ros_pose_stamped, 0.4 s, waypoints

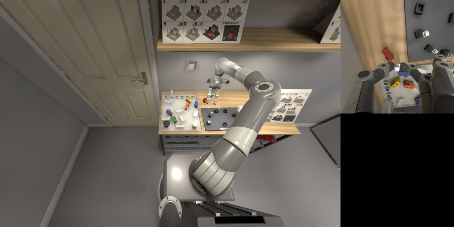R 705 -210 147, -5 1 -100, -98 17 5, 11, tips 0 -19 175, 30 103 173, 0 15 176, -30 98 175. Base. Camera 10 155 896, 55 -1 -84, -1 -100 0
pose: {position: {x: 0.7051, y: -0.2101, z: 0.1470}, orientation: {x: 0.645, y: -0.764, z: -0.019, w: 0.014}}
gripper: {position: 0.0114}
thumb: {thumb_x: 0.0000, thumb_y: -0.0194, thumb_z: 0.1746}
index: {index_x: 0.0303, index_y: 0.1030, index_z: 0.1734}
middle: {middle_x: 0.0000, middle_y: 0.0153, middle_z: 0.1764}
ring: {ring_x: -0.0303, ring_y: 0.0985, ring_z: 0.1752}
base: {forward: 0.0000, left: 0.0000, turn_left: 0.000}

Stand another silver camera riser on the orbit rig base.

pose: {position: {x: 0.6175, y: -0.3423, z: 0.1402}, orientation: {x: 0.610, y: -0.792, z: -0.021, w: 0.015}}
gripper: {position: 0.0000}
thumb: {thumb_x: 0.0000, thumb_y: -0.0003, thumb_z: 0.1666}
index: {index_x: 0.0303, index_y: 0.1088, index_z: 0.1696}
middle: {middle_x: 0.0000, middle_y: -0.0147, middle_z: 0.1613}
ring: {ring_x: -0.0303, ring_y: 0.0984, ring_z: 0.1753}
